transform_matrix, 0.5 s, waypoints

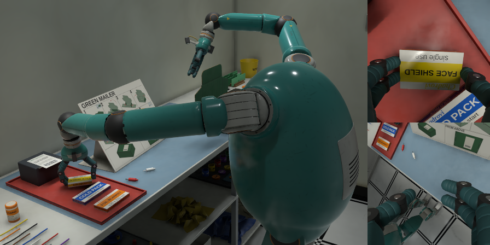R 479 -236 332, 13 54 -83, 55 -74 -39, 34, tips 0 -26 145, 12 25 146, -12 25 147. L 644 288 36, 13 -13 -98, -68 -73 1, 80, tips 0 52 145, 12 -45 147, -12 -45 147. Base. Camera -422 1132 709, 54 -77 -34, -83 -56 -4
right matrix: 0.822 0.555 0.128 0.479 0.413 -0.736 0.537 -0.236 0.392 -0.388 -0.834 0.332; gripper: 0.034; thumb: 0.000 -0.026 0.145; index: 0.012 0.025 0.146; middle: -0.012 0.025 0.147
left matrix: 0.723 -0.679 0.131 0.644 -0.666 -0.734 -0.131 0.288 0.185 0.008 -0.983 0.036; gripper: 0.080; thumb: 0.000 0.052 0.145; index: 0.012 -0.045 0.147; middle: -0.012 -0.045 0.147
base: 0.000 0.000 0.000

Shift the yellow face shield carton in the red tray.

right thumb: 0.000 -0.027 0.145; middle: -0.012 0.025 0.146
left matrix: 0.907 -0.386 0.169 0.525 -0.378 -0.923 -0.076 0.309 0.185 0.005 -0.983 0.054; gripper: 0.065; thumb: 0.000 0.041 0.145; index: 0.012 -0.037 0.147; middle: -0.012 -0.037 0.146
